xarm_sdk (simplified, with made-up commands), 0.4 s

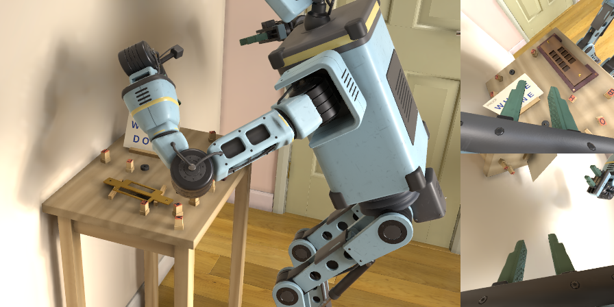R 393 -288 260, 65 74 -13, -66 65 38, 34. L 455 184 233, -14 -71 -69, -63 61 -49, 34. Base. Camera -129 1587 863, 25 -85 -46, -95 -31 5
right.set_servo_cartesian([393.0, -287.8, 259.9, 109.5, 66.3, 156.6])
right.set_gripper_position(259)
left.set_servo_cartesian([454.7, 183.6, 233.4, -144.8, -32.0, -154.6])
left.set_gripper_position(263)
base.move(0.0, 0.0, 0.0)

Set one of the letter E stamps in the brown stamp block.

right.set_servo_cartesian([398.9, -199.1, 195.5, 110.3, 29.2, 167.7])
left.set_servo_cartesian([522.4, 203.2, 136.0, -163.3, -0.9, -162.1])
base.move(0.0, 0.2, 0.0)
